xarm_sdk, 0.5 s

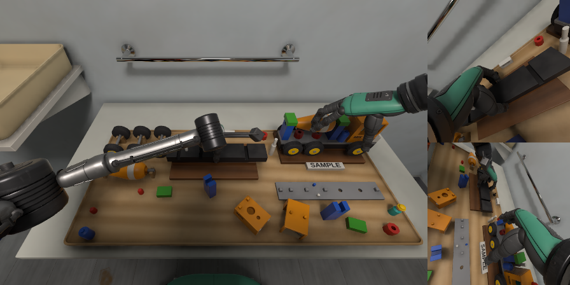R 445 -305 941, 1 0 -100, 55 83 1, 96, tips 15 -12 123, 21 106 124, 4 106 125, -13 107 122, -28 104 102. L 503 -8 810, 0 0 -100, -100 0 0, 50, tips 15 -13 124, 24 -78 126, 6 -78 125, -10 -43 56, -22 -42 51. Base. Head 0 43. Camera 137 0 1290, 64 0 -77, 0 -100 0
right.set_servo_cartesian([445.0, -305.5, 940.8, 179.6, 0.3, 146.5])
right.set_gripper_position(850)
right.move_thumb(15.0, -12.0, 123.1)
right.move_index(21.1, 105.7, 124.2)
right.move_middle(4.0, 106.3, 125.3)
right.move_ring(-12.5, 106.7, 121.6)
right.move_little(-28.1, 104.4, 102.2)
left.set_servo_cartesian([502.6, -8.0, 810.3, 179.8, 0.2, -90.2])
left.set_gripper_position(439)
left.move_thumb(14.9, -13.2, 124.3)
left.move_index(23.6, -77.8, 125.5)
left.move_middle(6.0, -77.9, 125.4)
left.move_ring(-10.5, -42.7, 56.1)
left.move_little(-22.0, -42.1, 51.2)
base.move(0.0, 0.0, 0.0)
head.move(0.0, 43.0)

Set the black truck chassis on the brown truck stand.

right.set_servo_cartesian([444.9, -305.4, 940.9, 179.6, 0.3, 146.5])
left.set_servo_cartesian([502.7, -8.2, 798.4, 179.9, 0.2, -90.2])
left.set_gripper_position(310)
left.move_thumb(17.0, -40.8, 118.9)
left.move_index(22.5, -64.4, 123.0)
left.move_middle(6.1, -63.4, 121.4)
left.move_ring(-10.6, -42.3, 56.1)
left.move_little(-21.4, -41.7, 51.2)
base.move(0.0, 0.1, 0.0)
head.move(0.1, 43.0)
